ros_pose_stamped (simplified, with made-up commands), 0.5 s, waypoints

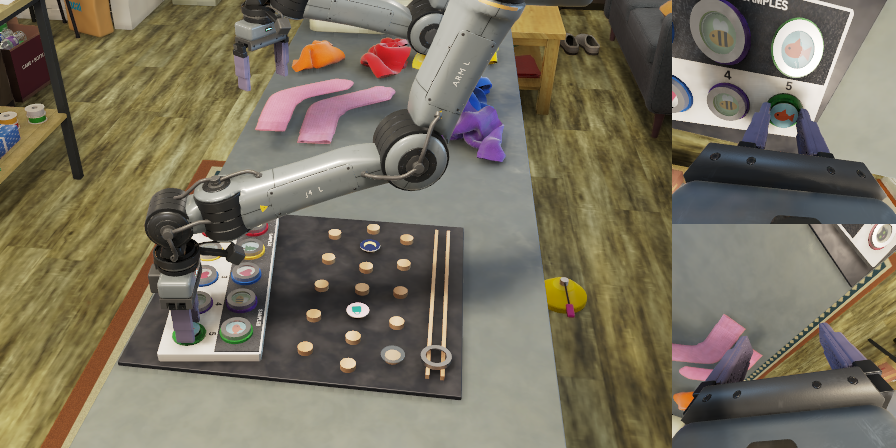R 490 -188 237, 0 0 -100, 57 82 0, 94. L 498 376 44, 0 0 -100, -13 99 0, 38. Base. Camera 120 1257 859, 13 -82 -56, -99 -15 -1
right_pose: {position: {x: 0.4903, y: -0.1881, z: 0.2375}, orientation: {x: -0.301, y: -0.954, z: 0.000, w: 0.000}}
right_gripper: {position: 0.0940}
left_pose: {position: {x: 0.4984, y: 0.3760, z: 0.0436}, orientation: {x: -0.067, y: 0.998, z: -0.001, w: 0.001}}
left_gripper: {position: 0.0382}
base: {forward: 0.0000, left: 0.0000, turn_left: 0.000}

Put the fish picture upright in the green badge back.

right_pose: {position: {x: 0.4903, y: -0.1882, z: 0.2375}, orientation: {x: -0.301, y: -0.954, z: 0.000, w: 0.000}}
left_pose: {position: {x: 0.4985, y: 0.3759, z: 0.0438}, orientation: {x: -0.067, y: 0.998, z: -0.001, w: 0.001}}
left_gripper: {position: 0.0500}
base: {forward: 0.0000, left: 0.0001, turn_left: 0.000}
